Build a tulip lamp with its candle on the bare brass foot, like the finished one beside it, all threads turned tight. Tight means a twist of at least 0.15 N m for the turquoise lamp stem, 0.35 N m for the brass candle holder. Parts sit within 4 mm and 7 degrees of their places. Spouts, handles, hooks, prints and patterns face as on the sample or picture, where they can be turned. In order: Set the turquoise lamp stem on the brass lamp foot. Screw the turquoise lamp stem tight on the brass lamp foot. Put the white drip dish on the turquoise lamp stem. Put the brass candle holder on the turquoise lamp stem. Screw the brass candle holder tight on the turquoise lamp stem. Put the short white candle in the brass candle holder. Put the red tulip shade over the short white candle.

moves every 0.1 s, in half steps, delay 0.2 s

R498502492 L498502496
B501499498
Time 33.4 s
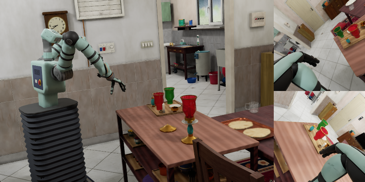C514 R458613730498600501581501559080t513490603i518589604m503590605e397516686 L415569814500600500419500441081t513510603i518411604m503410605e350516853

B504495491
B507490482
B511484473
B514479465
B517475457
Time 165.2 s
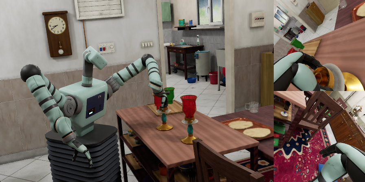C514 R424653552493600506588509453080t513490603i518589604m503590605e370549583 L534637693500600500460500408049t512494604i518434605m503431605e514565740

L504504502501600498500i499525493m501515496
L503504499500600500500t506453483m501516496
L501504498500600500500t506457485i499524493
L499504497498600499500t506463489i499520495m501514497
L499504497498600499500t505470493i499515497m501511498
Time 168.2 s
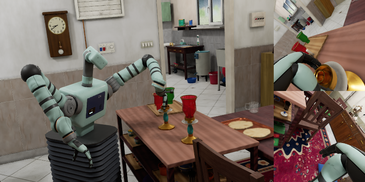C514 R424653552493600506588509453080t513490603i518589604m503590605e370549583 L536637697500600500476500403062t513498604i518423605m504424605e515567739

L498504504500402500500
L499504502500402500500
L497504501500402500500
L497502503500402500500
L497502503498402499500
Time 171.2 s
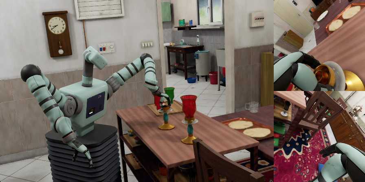C514 R424653552493600506588509453080t513490603i518589604m503590605e370549583 L536638696500600500414500449050t516492605i518430605m504430605e510566752

L498504504500598500500t500455484i499528493m500516496
L498502504498560499500t500454483i499530492m500517496
L500502504498522499500
Lt499458486i499527494m500516497
Lt498463489i499523495m500513497
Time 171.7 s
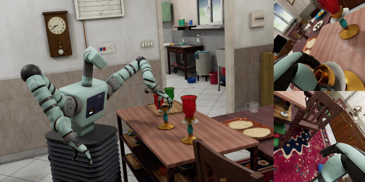C514 R424652553493600506588509453080t513490603i518589604m503590605e370549583 L535638696500600500405500530049t515492605i518431605m503430605e502574774

Lt498474495i500515498m500509499
L498500504498494499500t500491500i501505500m501503500
L498496506498486499500t501500500i501500500m500499500
L498494506500462500500t501501500i500499500m500499500e511476470
L498496504500436500500t500501500i500498500m500499500
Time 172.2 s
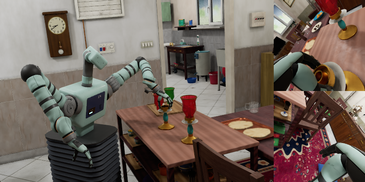C514 R424653552493600506588509453080t513490603i518589604m503590605e371549583 L535638696500600500405500530050t514493605i518431605m503430605e502574774

L497496503501416498500t500502500i499498500m500499500
L497500501503406499500t500505500i499495500m500495500
L499502502502402501500t499507500i499491500m500491500
L499502502500400500500t499504500i500493500e521478415
L498502504500400500500t498501500i500498500m500497500
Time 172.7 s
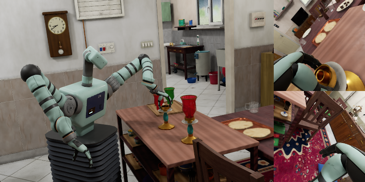C514 R424652552493600506588509453080t513490603i518589604m503590605e370549583 L535637697500600500405500469057t515496605i518426605m504426606e508567759

L497502503500402500500t499498500i500503500m500502500
L497502503502402501500m500504500
L498502504502402501500
L498502504500402500500
L497504503500402500500
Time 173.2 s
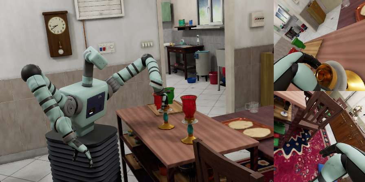C514 R424652552493600506588509453080t513490603i518589604m503590605e371549583 L535637697500600500471500404064t513499605i518423606m504422606e514566741

L497504503500402500500
L497502503500402500500
L497502503500402500500
L498502504500408500500
L498502504500444500500
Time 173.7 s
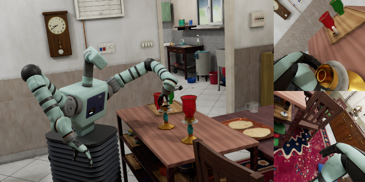C514 R424653552493600506588509453080t513490603i518589604m503590605e370549583 L535637697499600500561500421063t513499605i518423606m504423606e518575740

hold
hold
hold
hold
L499502502500502500500t499498500i500501500m500503500
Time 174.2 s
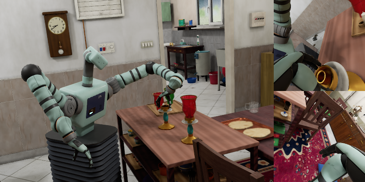C514 R424652553493600506588509453080t513490603i518589604m503590605e370549583 L535637697499600500589501455063t513499605i518423606m504423606e519580745

L499502502500504500500t499496500i500504500m500505500
L497502501500506500500
L497502501501506498500t500501500i500504500m500505500
L497502501501504498500t500501500i500504500m500505500
L497502501500506500500i500504500m500505500
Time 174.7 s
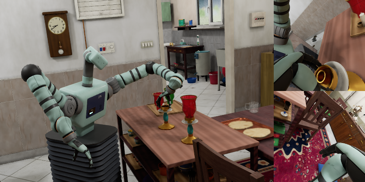C514 R424653552493600506588509453080t513490603i518589604m503590605e371549583 L535637697499600500588501452058t513497605i518426606m504427606e519580744

L497502503500508500500i500504500m500505500
L497502501500508500500i500504500m500506500
L497506501500510500500i500504500m500500499
L499510502500516500500i500500499m500501499
L499514502500524500500t500483500i500510499m500506499
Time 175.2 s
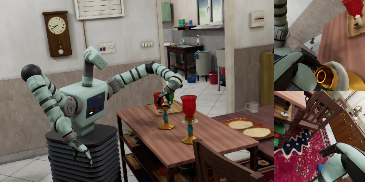C514 R424652552493600506588509453080t513490603i518589604m503590605e370549583 L535637697500600500585501447054t513498605i518431606m504433606e519579743

L499514502498532499500t502466495i500520496m500512497
L499510502498546499500t503454488i499528492m500516495
L499510502500560500500t502456488i499528492
L502512501500574500500t501455486i500530491m501517495
L502512501500584500500
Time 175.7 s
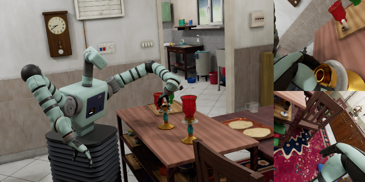C514 R424653552493600506588509453080t513490603i518589604m503590605e371549583 L535638697500600500571500430048t514495605i518433605m503435605e519577740

L502514501500590500500t497457487
L504514502500584500500
L504514500500554500500t493457487m502516496
hold
Lt490457487
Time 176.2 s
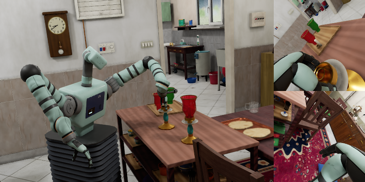C514 R424653552493600506588509453080t513490603i518589604m503590605e371550583 L534638697500600500499500400046t521493605i518432605m502436604e516569738

Lt496456486i499530491
L502514501500508500500
L502514501500526500500
L503514499499542502500
L503514499499532502500
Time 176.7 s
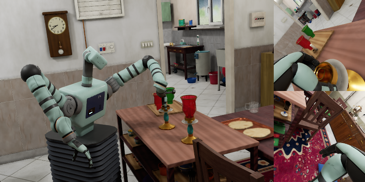C514 R424653552493600506588509453080t513490603i518589604m503590605e371550583 L535638697500600500490501400046t522493605i517432605m503436605e515569738

hold
hold
L500512500t497467493i501524495m501511497
L500510500t496489499i500508499m501504499
L500508500t499501500i500499500m500499500
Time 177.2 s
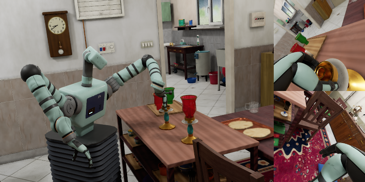C514 R424653552493600506588509453080t513490603i518589604m503590605e371550583 L535638697500600501472501404045t527492604i516432605m502437604e515567740

L501506498t499501500i500499500
L500504500t499502500i501499500m500498500
L502502501500496500500t499502500i501499500m501498500
L502500501500464500500t497506500i501495500m501493500
L500500500498430499500t492508500i501489500m501486500
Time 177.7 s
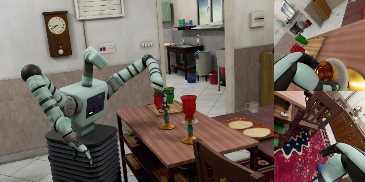C514 R424653552493600506588509453080t513490603i518589604m503590605e371550583 L535638697500600501472501404050t528494604i516429605m502435604e514567740

L497500501498416499500t489505500i501491500m501487500
L497498503500412500500t490501500i501497500m501493500
L498498504500412500500t493499500i501502500
L498500504500412500500t496499501m500501501
L497500501500414500500
